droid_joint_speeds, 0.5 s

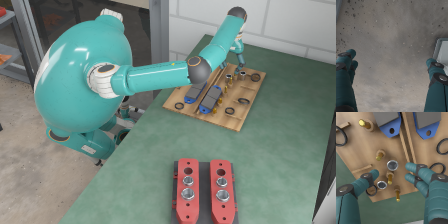R joints 132 48 -72 75 102 -102 -75, 583 -75 936, 1 0 -100, -68 73 0, 49, tips 0 -33 146, 12 33 147, -12 32 147. L joints 11 37 -45 66 -164 26 -46, 85 354 217, 0 0 -100, 0 -100 0, 126, tips 0 75 145, 12 -74 147, -12 -74 147. Torso joints 309. Base. Camera 242 -1273 1812, 5 73 -68, 100 -7 0

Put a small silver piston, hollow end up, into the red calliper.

[-0.05, -0.01, -0.01, 0.02, -0.03, 0.04, 0.01, 0.69, 0.000, 0.010, 0.000, 0.000, -0.009, 0.000, 0.000, -0.011, 0.000, 0.00, 0.00, 0.00, 0.00, 0.00, 0.00, 0.00, 0.00, 0.000, 0.000, 0.000, 0.000, 0.000, 0.000, 0.000, 0.000, 0.000, 0.000, 0.000, 0.000, 0.000]
